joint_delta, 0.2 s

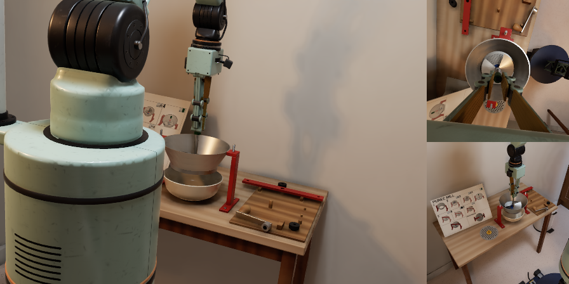R joints -3 38 123 0 19 90, 655 34 246, -1 0 -100, -100 -5 1, 20. Torso joints 275. Camera -732 -500 623, 91 31 -28, 35 -93 11

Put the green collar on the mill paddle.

R500528505499464501480
